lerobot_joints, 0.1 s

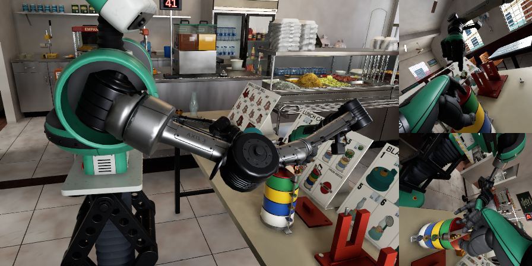R joints 64 20 -47 59 98 -100 -117, 521 -60 266, 19 37 -91, -81 58 7, 5, tips 14 32 125, 15 61 125, 6 43 74, -10 40 66, -21 39 59. L joints 21 42 -46 116 29 -29 27, 456 10 195, 30 -45 -84, -72 47 -51, 29, tips 15 -16 125, 15 -77 125, 6 -43 74, -10 -41 66, -22 -39 59. Torso joints 411. Base. Camera 84 -799 646, 17 92 -35, 98 -17 2
{"right_j1.pos": 64.2, "right_j2.pos": 19.6, "right_j3.pos": -46.8, "right_j4.pos": 58.6, "right_j5.pos": 98.4, "right_j6.pos": -100.5, "right_j7.pos": -116.9, "right_grip.pos": 5, "right_thumb_x.pos": 14.4, "right_thumb_y.pos": 32.3, "right_thumb_z.pos": 124.6, "right_index_x.pos": 15.4, "right_index_y.pos": 61.1, "right_index_z.pos": 125.5, "right_middle_x.pos": 6.4, "right_middle_y.pos": 43.5, "right_middle_z.pos": 74.3, "right_ring_x.pos": -9.9, "right_ring_y.pos": 39.9, "right_ring_z.pos": 66.0, "right_little_x.pos": -21.1, "right_little_y.pos": 39.0, "right_little_z.pos": 59.2, "left_j1.pos": 20.7, "left_j2.pos": 42.2, "left_j3.pos": -46.2, "left_j4.pos": 116.2, "left_j5.pos": 28.5, "left_j6.pos": -29.1, "left_j7.pos": 27.3, "left_grip.pos": 30, "left_thumb_x.pos": 14.7, "left_thumb_y.pos": -16.3, "left_thumb_z.pos": 124.5, "left_index_x.pos": 15.0, "left_index_y.pos": -77.4, "left_index_z.pos": 125.4, "left_middle_x.pos": 6.3, "left_middle_y.pos": -43.3, "left_middle_z.pos": 73.9, "left_ring_x.pos": -9.8, "left_ring_y.pos": -40.6, "left_ring_z.pos": 65.9, "left_little_x.pos": -21.5, "left_little_y.pos": -39.4, "left_little_z.pos": 59.0, "t1.pos": 410.8, "forward.pos": 0.0, "left.pos": 0.0, "turn_left.pos": 0.0}

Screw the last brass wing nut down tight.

{"right_j1.pos": 67.4, "right_j2.pos": 16.1, "right_j3.pos": -49.0, "right_j4.pos": 52.4, "right_j5.pos": 96.6, "right_j6.pos": -106.6, "right_j7.pos": -134.3, "right_grip.pos": 5, "right_thumb_x.pos": 14.5, "right_thumb_y.pos": 32.7, "right_thumb_z.pos": 124.8, "right_index_x.pos": 15.2, "right_index_y.pos": 61.0, "right_index_z.pos": 125.5, "right_middle_x.pos": 6.1, "right_middle_y.pos": 43.5, "right_middle_z.pos": 73.9, "right_ring_x.pos": -9.9, "right_ring_y.pos": 39.8, "right_ring_z.pos": 65.9, "right_little_x.pos": -20.8, "right_little_y.pos": 39.1, "right_little_z.pos": 59.3, "left_j1.pos": 21.3, "left_j2.pos": 42.1, "left_j3.pos": -47.0, "left_j4.pos": 115.2, "left_j5.pos": 29.4, "left_j6.pos": -30.1, "left_j7.pos": 27.0, "left_grip.pos": 15, "left_thumb_x.pos": 14.7, "left_thumb_y.pos": -16.2, "left_thumb_z.pos": 124.5, "left_index_x.pos": 15.9, "left_index_y.pos": -64.0, "left_index_z.pos": 123.4, "left_middle_x.pos": 6.2, "left_middle_y.pos": -43.4, "left_middle_z.pos": 74.0, "left_ring_x.pos": -9.8, "left_ring_y.pos": -40.6, "left_ring_z.pos": 65.5, "left_little_x.pos": -21.3, "left_little_y.pos": -39.4, "left_little_z.pos": 58.4, "t1.pos": 410.5, "forward.pos": -0.1, "left.pos": 0.1, "turn_left.pos": 0.0}
